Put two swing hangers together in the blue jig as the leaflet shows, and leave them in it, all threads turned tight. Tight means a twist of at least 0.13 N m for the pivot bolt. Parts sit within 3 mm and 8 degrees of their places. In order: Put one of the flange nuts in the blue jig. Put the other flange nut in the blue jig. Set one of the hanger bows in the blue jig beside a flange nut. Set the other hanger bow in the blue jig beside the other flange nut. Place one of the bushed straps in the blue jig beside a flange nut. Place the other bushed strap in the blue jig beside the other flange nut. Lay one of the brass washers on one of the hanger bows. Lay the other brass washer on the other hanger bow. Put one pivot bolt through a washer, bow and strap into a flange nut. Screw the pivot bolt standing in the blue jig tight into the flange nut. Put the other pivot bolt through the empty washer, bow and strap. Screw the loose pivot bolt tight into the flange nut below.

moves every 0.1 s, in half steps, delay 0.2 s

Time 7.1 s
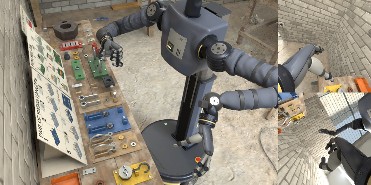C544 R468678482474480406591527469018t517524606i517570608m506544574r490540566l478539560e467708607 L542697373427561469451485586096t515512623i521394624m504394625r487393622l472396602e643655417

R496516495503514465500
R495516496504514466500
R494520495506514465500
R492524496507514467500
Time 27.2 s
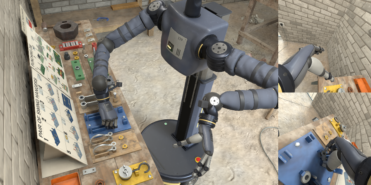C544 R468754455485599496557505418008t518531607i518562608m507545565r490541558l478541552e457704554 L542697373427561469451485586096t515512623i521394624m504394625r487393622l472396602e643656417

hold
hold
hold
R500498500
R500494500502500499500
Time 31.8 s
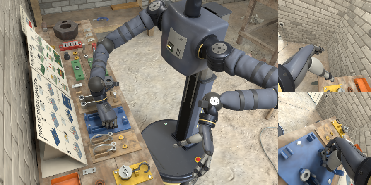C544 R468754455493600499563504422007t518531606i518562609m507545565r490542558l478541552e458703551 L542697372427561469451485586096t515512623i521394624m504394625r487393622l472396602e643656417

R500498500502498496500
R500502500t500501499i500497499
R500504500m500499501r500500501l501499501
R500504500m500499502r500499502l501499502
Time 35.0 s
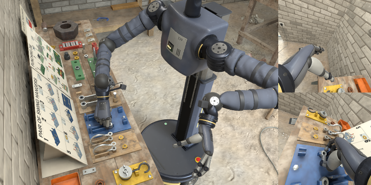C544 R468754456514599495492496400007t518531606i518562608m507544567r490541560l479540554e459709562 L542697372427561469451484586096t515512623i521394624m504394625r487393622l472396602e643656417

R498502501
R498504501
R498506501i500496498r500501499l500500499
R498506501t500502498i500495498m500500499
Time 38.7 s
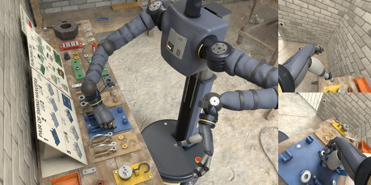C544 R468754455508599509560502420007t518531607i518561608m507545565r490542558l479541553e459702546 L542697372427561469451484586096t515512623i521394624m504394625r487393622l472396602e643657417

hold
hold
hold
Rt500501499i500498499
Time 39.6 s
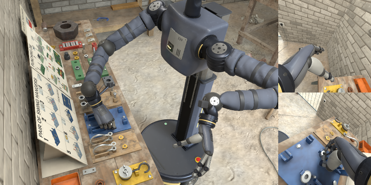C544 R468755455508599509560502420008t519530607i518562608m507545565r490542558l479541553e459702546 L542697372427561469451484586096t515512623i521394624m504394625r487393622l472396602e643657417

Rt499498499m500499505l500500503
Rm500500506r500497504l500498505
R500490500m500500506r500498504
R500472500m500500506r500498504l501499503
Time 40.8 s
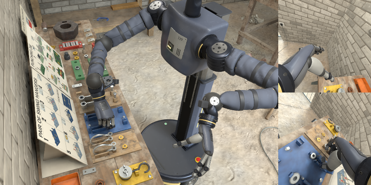C544 R466743448489599498553505416016t518525606i517568608m507544574r490540566l479539559e456696547 L542697372427561469451485586096t515512623i521394624m504394625r487393622l472396602e643656417

R492480466480510530500
R493484468483510531500
R493488468484510528500
R492492470484510528500
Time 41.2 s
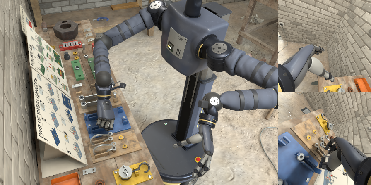C544 R463738441465593487545504411016t518525606i517568608m507544574r490541566l479539559e455694545 L542697372427561469451485586096t515512623i521394624m504394625r487393622l472396602e643656417

R495496474484508525500
R495496476486508521500
R494498482491506517500
R496500485492504516500
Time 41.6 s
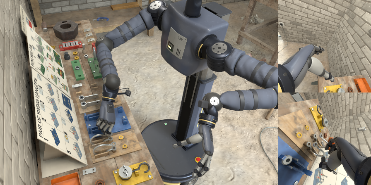C544 R461736434447582480538502408016t518525606i517568608m507544574r490541566l479539559e458696542 L542697372427561469451484586096t515512623i521394624m504394625r487393622l472396602e643656417

R497500487494504512500
R497500490495504509500e504502492
R498498494
hold
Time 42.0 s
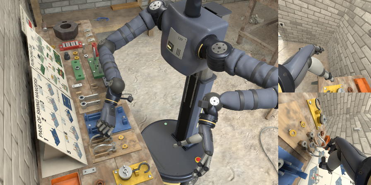C544 R459735430437574478534501406016t518525606i517568608m507544574r490541566l479539559e460698540 L542697372427561469451484586096t515512623i521394624m504394625r487393622l472396602e643656417

hold
hold
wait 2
R500510500t500502500i500498499
R499520498t500504499i501496498m500500498r500500497l500500498
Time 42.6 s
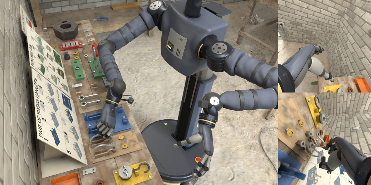C544 R459735429435573477533500406016t518525606i517568608m507544574r490541566l479539559e460698539 L542697372427561469451484586096t515512623i521394624m504394625r487393622l472396602e643656417

R499524498t500501500i500499500m499500500r499500500l500499500
R497522500m500500501l500500501
R500518500t500499501r500500501
R501514502
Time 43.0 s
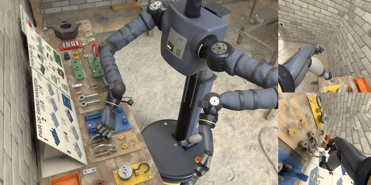C544 R459738429435573477533500406012t518528606i518565607m506544573r490541565l479539558e461700539 L542697372427561469451484586096t515512623i521394624m504394625r487393622l472396602e643656417

hold
R498502501
hold
hold
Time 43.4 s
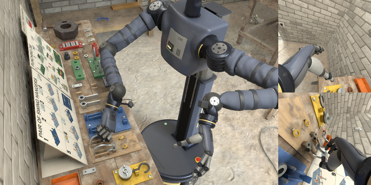C544 R459741429435573477533500406013t518527607i517566608m507544574r490541566l478539560e462701539 L542697372427561469451484586096t515512623i521394624m504394625r487393622l472396602e643656417

Rt500505500i500496500
Ri501495500
Ri501495500
Rt500502500i501495500
Ri500495500
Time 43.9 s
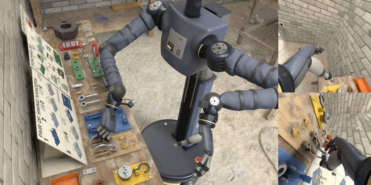C544 R459741429435573477533500406007t518531607i518563608m507544574r490540566l478539560e461701539 L542697372427561469451484586096t515512623i521394624m504394625r487393622l472396602e643656417

Rt500502500i500495500
Rt500503500i500495500
Rt500504500i501495500
Rt500504499i501495499
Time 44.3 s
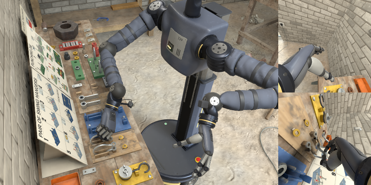C544 R459741429435573477533500406002t518533607i518557608m507544574r490540566l478539560e461701539 L542697372427561469451484586096t515512623i521394624m504394625r487393622l472396602e643656417

Rt500500499i500498499
Rt500502497i500497497m500500498r500500498l500500498
Rt501505496i501495496m500500497r500500497l501500497
R500498500m500500497r500500497
R500486500t501506498i501494498m500500497r500500497l501501497
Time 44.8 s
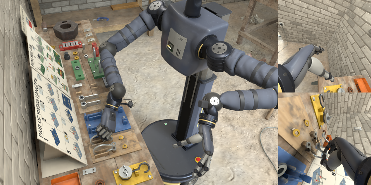C544 R459741429435573477533500406000t517534607i519554608m507544574r490541565l478539559e461701539 L542697372427561469451484586096t515512623i521394624m504394625r487393622l472396602e643656417

R500474500m500500497r500500497
R500468500m500500497r500500497l500500498
R501468504499500498500t500506497m500500497r500500497l500500498
R498470524
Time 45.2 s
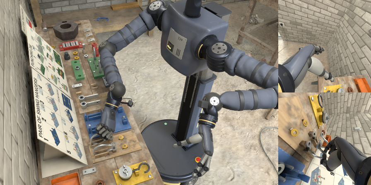C544 R458739429435573477533500406000t518535606i519553608m507544570r490540561l479540556e461700539 L542697372427561469451484586096t515512623i521394624m504394625r487393622l472396602e643656417

R494472545i501494496m500500497r500501497l500501498
R494478558498500501500
R494486560m500500497l500501498
R494498555r499501499
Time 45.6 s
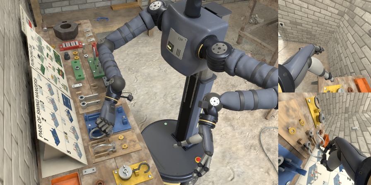C544 R458733434436573477533500406000t518535606i519553608m507544567r490541558l479540553e458698544 L542697372427561469451484586096t515512623i521394624m504394625r487393622l472396602e643656417

R495506546500500500500
R496512538m500501499r499501499l500501499e492502539
R497512532e493500530
R498508524
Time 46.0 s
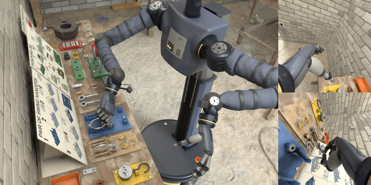C544 R457732445435572476534499406000t518535606i519553608m507544564r490542557l478541551e455699555 L542697373427561469451484586096t515512623i521394624m504394625r487393622l472396602e643656417

R498506517
R499502508
hold
hold
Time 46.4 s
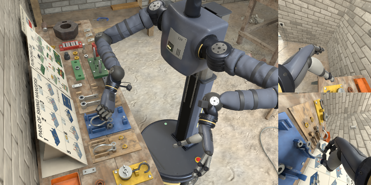C544 R457734451435572476534499406000t518535606i519553608m507545563r490542556l478542551e454699560 L542697373427561469451485586096t515512623i521394624m504394625r487393622l472396602e643656417

hold
hold
R499502498494498502500
R499506498491496505500
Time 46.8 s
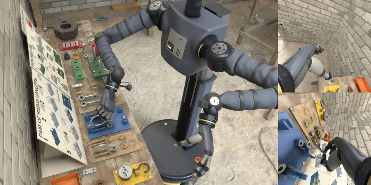C544 R457734451435572476534499406000t518535606i519553608m507545563r490542556l478542551e454699560 L542697372427561469451484586096t515512623i521394624m504394625r487393622l472396602e643656417

R500506500494496505500
R499504498495496504500
hold
R500502500
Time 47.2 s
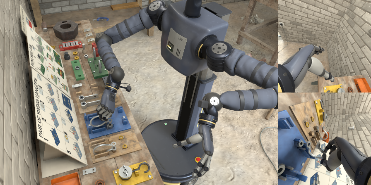C544 R456735451434570472536496407000t518535606i519553608m507545563r490542556l478542551e454701562 L542697372427561469451484586096t515512623i521394624m504394625r487393622l472396602e643656417

R500510500498500501500
R501520502
R501524502
R502522499
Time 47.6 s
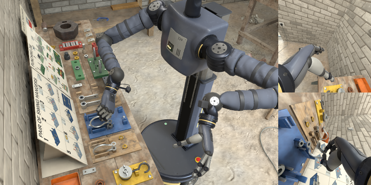C544 R456736450433568470537495407000t518535606i519553608m507545563r490542556l478542551e455702563 L542697372427561469451484586096t515512623i521394624m504394625r487393622l472396602e643656417

R502518499
R500510500
R498504501
hold
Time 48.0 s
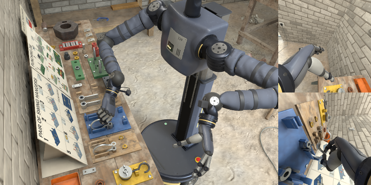C544 R456741450433568470537495407000t518535606i519553608m507545563r490542556l478542551e456705563 L542697372427561469451485586096t515512623i521394624m504394625r487393622l472396602e643656417

hold
hold
Rt501504498i501495497r500501500
Rt500501499i500498499r500501500
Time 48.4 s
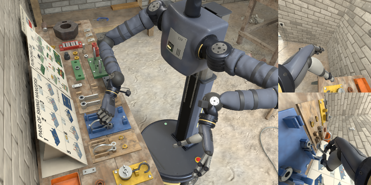C544 R456741450433568470537495407000t518535606i519553608m507545563r490543556l478542551e456705563 L542697372427561469451484586096t515512623i521394624m504394625r487393622l472396602e643656417

Rt500499500i500501500r500499500
Rt500498500i500502500r500499500
Rt500496501i500503499
Rt500495501i499504500
Rt499492501i498511500m500499505r500499502l500498503
Rt500496500m500498507r500499506l500499504
Rt500499499m499498508r500499505l501498506
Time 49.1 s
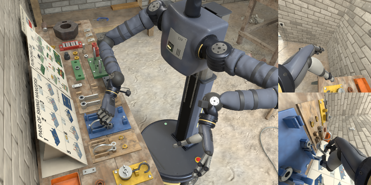C544 R456741450433568470537495407005t518531607i519557608m507545563r490542556l478542551e456705563 L542697372427561469451484586096t515512623i521394624m504394625r487393622l472396602e643656417

Ri500502500m499500506l501499503
R500498500r500500502l500500502
R500486500m500501502r500500502l500500502
R502474496r500500502
